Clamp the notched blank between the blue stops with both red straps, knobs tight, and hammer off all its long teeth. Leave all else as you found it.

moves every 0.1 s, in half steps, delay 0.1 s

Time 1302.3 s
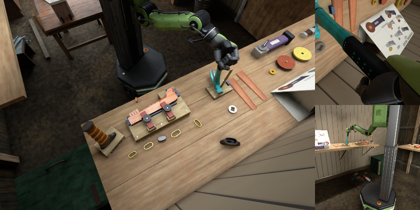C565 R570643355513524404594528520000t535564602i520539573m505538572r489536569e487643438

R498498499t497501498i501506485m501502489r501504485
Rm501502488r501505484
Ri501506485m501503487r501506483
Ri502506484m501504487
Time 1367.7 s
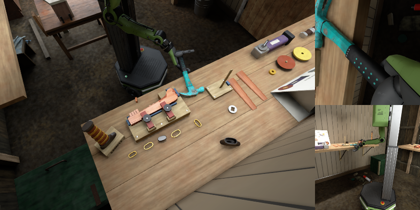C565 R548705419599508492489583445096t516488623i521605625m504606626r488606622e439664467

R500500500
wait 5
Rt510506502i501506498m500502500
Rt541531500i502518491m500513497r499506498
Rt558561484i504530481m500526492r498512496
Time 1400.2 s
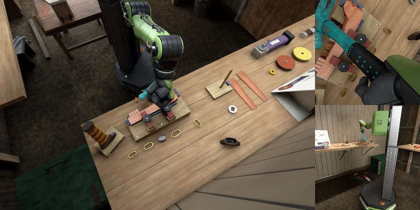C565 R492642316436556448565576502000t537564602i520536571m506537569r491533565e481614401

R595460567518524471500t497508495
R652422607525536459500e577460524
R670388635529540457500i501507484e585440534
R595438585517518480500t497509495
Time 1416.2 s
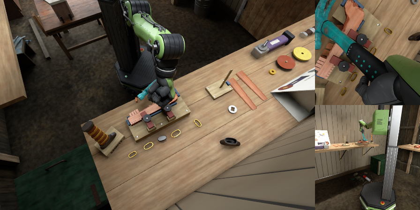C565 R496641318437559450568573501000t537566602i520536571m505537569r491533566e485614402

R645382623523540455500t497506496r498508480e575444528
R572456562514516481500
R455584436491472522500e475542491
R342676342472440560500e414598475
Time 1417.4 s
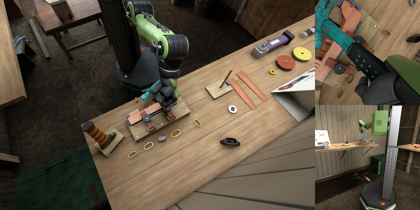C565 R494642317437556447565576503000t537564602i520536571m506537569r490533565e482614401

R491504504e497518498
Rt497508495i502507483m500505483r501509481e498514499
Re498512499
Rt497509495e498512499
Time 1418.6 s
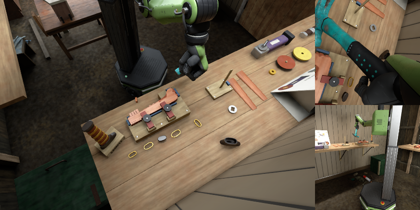C565 R513637328441566454575566497000t538565602i520536571m505537569r490533565e488618403

R254608339471442581500r503509481
R398512455496482528500e450512490
R568436561518522471500
R630422605529536457500e564466507
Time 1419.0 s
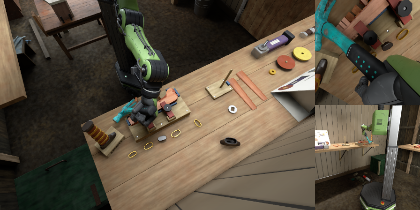C565 R480653304438539432551586503000t537565602i519536571m505536569r492533565e478621401

R562428571522522480500r501509481
R494468536e498496496
R473482509508502498500
Rr500509480
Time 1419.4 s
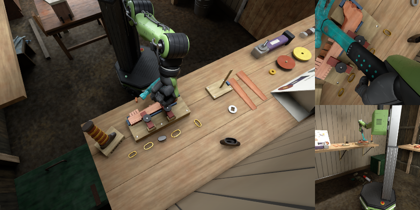C565 R493642317437555445564577504000t537565602i519536571m505536569r492533565e481617401

R497498501506502501500m501505483
R507496511i502507484e500506500
Re500512500
Rr499509480e498522499
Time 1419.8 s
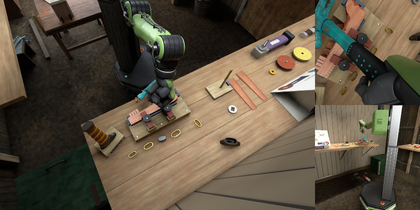C565 R493643316436555446564577503000t537565602i520536571m505536569r492533565e481615401

Re498520499
R502496508506500499500e500518500
R552468542510512485500
R612434582516528467500e554478515
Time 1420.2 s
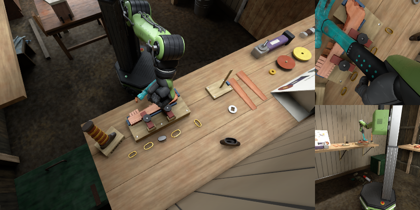C565 R493643316437556446565576503000t537565602i520536571m505536569r491533565e483616401

R646400610520538456500m502505483e574456525
R635400615523538460500r498509480
R536488522506502494500e516498508
R412618400482458536500
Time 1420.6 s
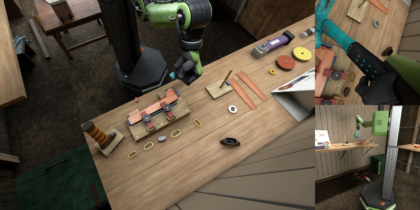C565 R521626336444576465582557492000t537565602i520536571m505537569r491533566e495609406

R302678326470436571500t497509494
R247644315468436584500e369586472
R331558404
R507466530511506493500t495509495i501506483r498509477
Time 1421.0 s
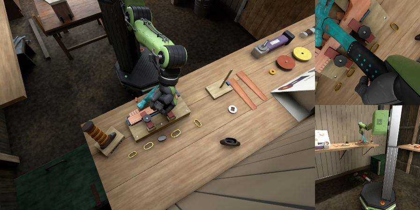C565 R482656305438538432549587504000t538565602i521536571m506537569r490533566e474625400

R618412598527536458500
R583420587525530471500t497508495e540462504
R510454544514514492500m501505483
R474484515e490506496
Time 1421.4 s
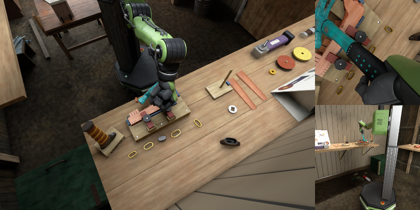C565 R495644317437554445564577503000t537566601i520536571m506537569r490533565e482617401

R476496497507502500500e492506497
Re496520500
Rr500509481e498516499
R505490510
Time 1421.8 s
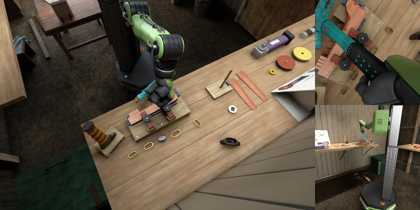C565 R492643316436555446564577502000t538566601i520536571m506537569r490533565e481616401

R497492508507500500500t497507496e500498500
R523482519510508492500m500505483
R584456558516522475500e543476510
R636416592520534461500
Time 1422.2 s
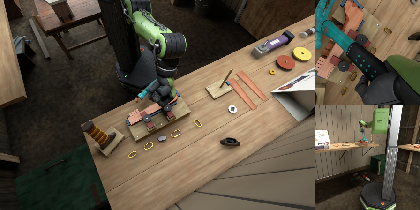C565 R494642317436556448565576502000t538566601i520536571m506537569r490533565e482612402

R647394616524538458500r501509481e571452526
R584436566514518478500i501506483
R463568458494476517500e480548494
R351660357474444552500t496507496
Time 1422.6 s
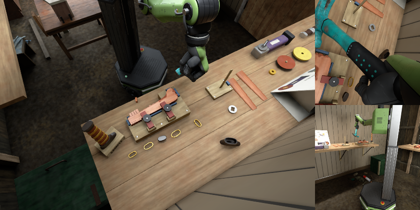C565 R520628334442573464580560494000t538566601i520536571m506537569r490533565e493607405

R268666324468434577500e380608472
R265596352470444574500
R422504475499488521500e463518491
R580426564520526468500i501506483
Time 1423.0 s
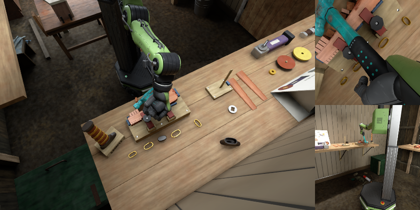C565 R478655302438535430546589503000t537565602i519536571m505536569r491533565e475619401

R619422596530536460500e558464505
R545432556518522486500
R482474524e490504496
hold
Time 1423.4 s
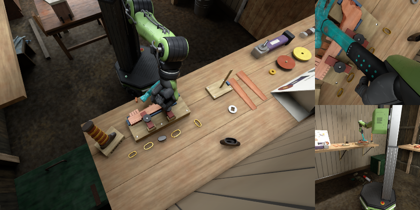C565 R495642316436555446564577503000t537565602i520536571m505537569r491533565e482612401

Rm501505483e498510499
Re498506499
R508496510506500501500
Rt496508495e500500500
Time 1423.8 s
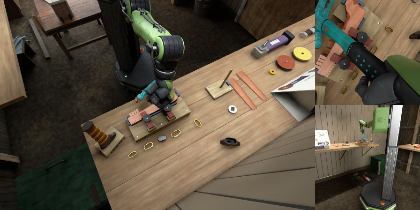C565 R492643315436555447563577503000t537565602i520536571m505536569r491533565e482610401

R509494513508504498500
R572492562521514489500e539498513
R647478616533526478500m502505483
R684460658540532478500t497509495e596484539
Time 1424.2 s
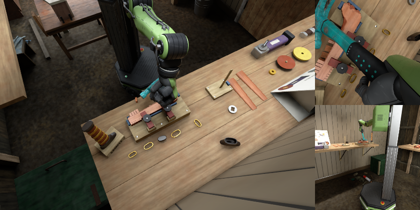C565 R502643322436562454568573504000t537565602i520536571m505536569r491533565e490607404

R656446647534526483500
R532502527504494500500
R406556379468460518500e440552479
R300600303455438542500
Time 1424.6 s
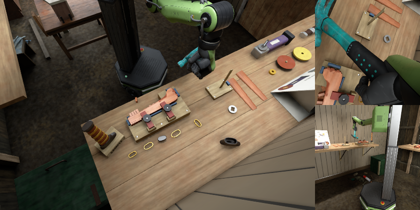C565 R527638342438571467574567505000t537565602i520536571m506537569r491533566e500606409

R236600308463432571500e357586464
R318540395
R514468527514508492500r499508479
R619420586524536458500m501505483e564452507
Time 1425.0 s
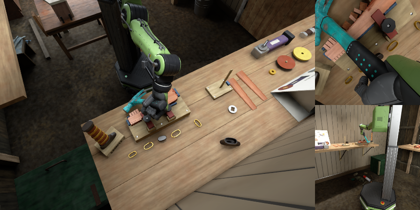C565 R483654306439537430545589507000t537565602i520536571m506536569r491533565e479616402

R569428571519532477500
R483464532513514501500r499508480e490500494
R459478505
Re492510497
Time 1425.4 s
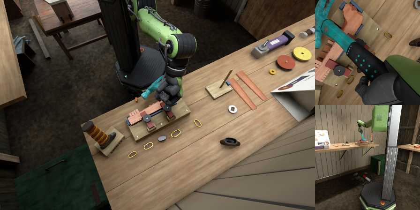C565 R496643318435552444560580506000t537565602i520536571m506536569r491533565e483611402

Re497508498
Re498522499
R506490513
Re500502500
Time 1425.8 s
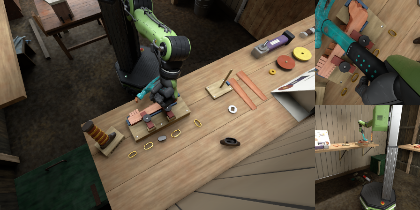C565 R495644317435552445559580506000t537565602i520536571m506536569r491533566e483609403

R492486502506504499500
R491472504506504499500e495494497
R490444505505506496500t497508494i502506483m500505483
R484428511506508494500e488486493
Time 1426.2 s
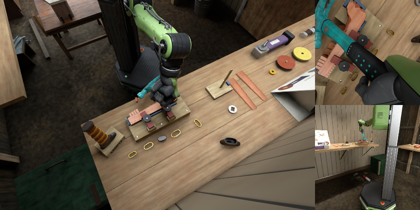C565 R494640316435553446561579505000t537565602i520536571m506536569r491533565e483606402

R478418510504510490500r498508480e486478492
R478440512506508494500
R486456508507506497500t497508496e492486495
R493482507e497502498
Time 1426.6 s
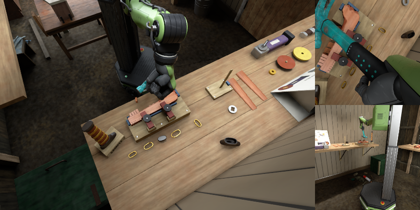C565 R491626317435556449565576501000t537566601i520536571m505536569r491533565e480600401

Rm501505483e498512499
hold
Re498504499
R497496508e498512499
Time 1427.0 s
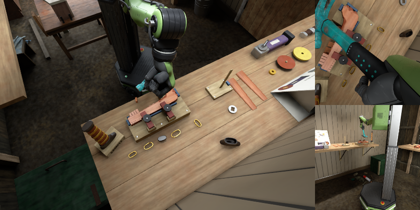C565 R490625317434556450565576500000t537565602i520536571m505536569r490533565e480599401

R498498511506500499500e498524499
R499496509e498522499
Rt497508495r499508480e497522498
R496498510e499514502
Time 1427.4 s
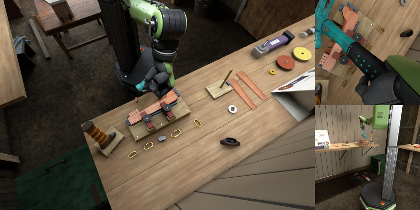C565 R490625317434556449565576500000t537565602i520536571m505536569r490533565e480599401

R496510510e498534499
R497528508r500508480e498546499
R499542506e500546500
R500552507e500550500
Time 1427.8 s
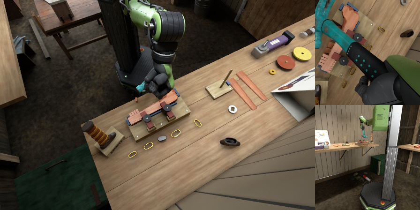C565 R490629317435556449566575500000t537565602i520536571m505536569r490533565e480604401

R499550509e500550500
R497540508e500546500
R497528508e498542499
Re498524499
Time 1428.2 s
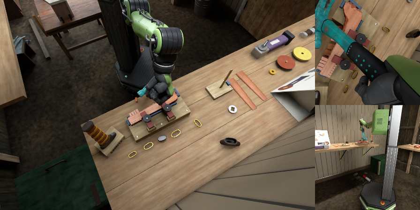C565 R490640317435556449565576500000t537565602i520536571m505536569r490533565e480617401

hold
Re500498500
Re500510500
Re498522499
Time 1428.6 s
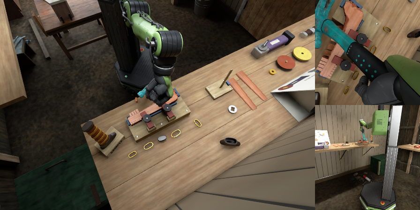C565 R490641317435556450565576500000t537565602i520536571m505536569r490533565e480615401

Re498520499
Re498520499
R509492515507502497500e503518499
R569470552513510482500t496508495e534504510
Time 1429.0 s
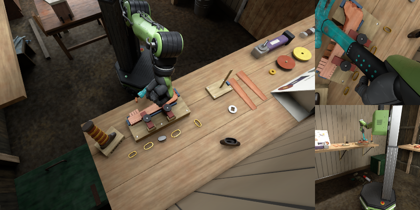C565 R490641317435557450565576500000t537565602i520536571m505536569r490533565e481616401

R634444591522520469500
R668412619526524462500e587450531
R642418612521518471500
R517528503501488506500
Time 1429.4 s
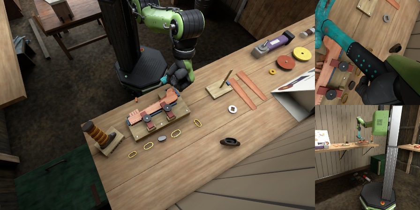C565 R518630335443573463580560498000t537565601i520536571m505536569r490533565e496610406

R383640375477456544500e433584479
R270668306464438572500m501505483
R242610321467440579500i501506483
R392508446494482529500
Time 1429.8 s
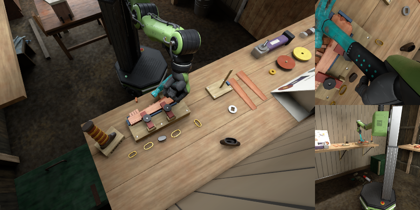C565 R492652310439545435556583504000t537565602i520536571m506537570r491533567e477626401

R571442568520522472500e539466506
R616426605527536460500r501509481
R534442566518522486500e513480498
R469464523
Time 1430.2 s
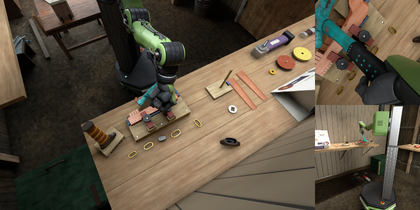C565 R497645316437555445563577505000t537565602i520536571m506536569r490533565e483619402

R461492506e487504494
Re494504499
Rr501509481e496520500
Re498520499
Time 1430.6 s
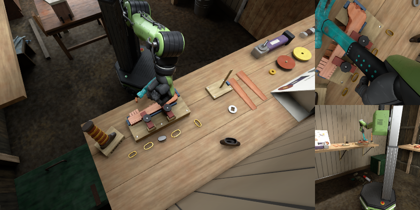C565 R491643317436556446564577505000t537565602i520536571m506536569r490533565e481617401

Rt497509495e498518499
R495490516e498516499
R510482518503506495500r502509481e503518502
R533466530500514488500
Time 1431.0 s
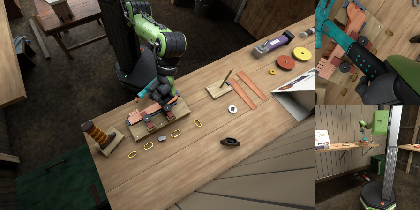C565 R492642318436555446563577504000t537565602i520536571m506536569r490533565e481617401

R564448549494526480500m501505484
R581438563486532473500
R591458559477536465500
R591484543472534459500
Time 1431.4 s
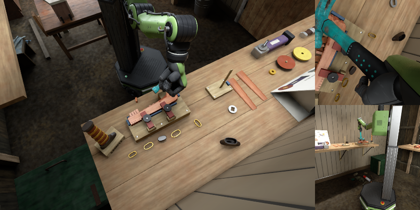C565 R504634325436559451572568488000t537565602i520536571m506536569r490533565e485620403

R595512526469530455500
R593528521468524454500
R592526522468520449500
R590526533472514443500
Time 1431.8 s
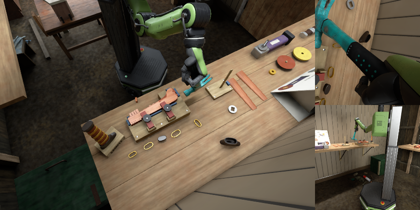C565 R523636332444565448582538458000t537565602i520536571m506536569r490533565e488634407

R588520544477510439500
R583518552482504434500m500505484
R578516563486500432500e460564527
R569520571491494431500e446560525
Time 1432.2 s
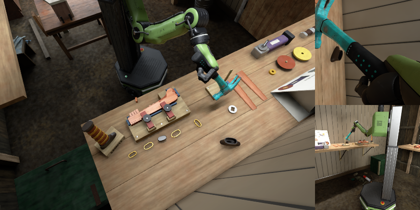C565 R542643341471572437584489448000t537565602i520536571m505536569r490533565e482653412

R556520580497490430500t497509494e432552526
R545532587506484430500r503509481e423558521
R536530593513482430500e420550518
R526524599522480431500e416540514
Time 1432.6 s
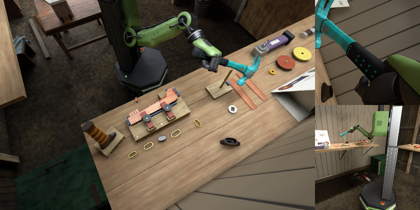C565 R553649356509574434574450455000t538565602i520536571m505536569r491533565e466661417

R512514609530480436500e416530509
R503506615537478441500i501507484e419516506
R496498616542478444500e423508502
R492494611546480449500e433502498
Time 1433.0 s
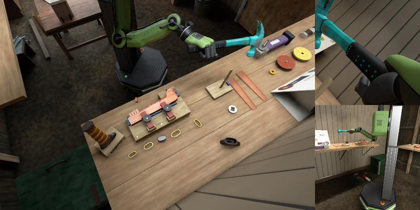C565 R557652376544574449558433453000t538565602i520536571m505536569r491533565e454664419

R489490592544484459500e448500496
R490488569535488470500e464496494
R494490539522492483500e480498494
Rm501505484e490500496
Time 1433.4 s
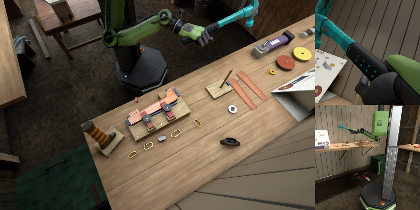C565 R556651398569568476545434440000t538565602i520536571m505536569r491533565e442663420

R502494501
R503494499503498495500t496509495
hold
R502492501501500494500
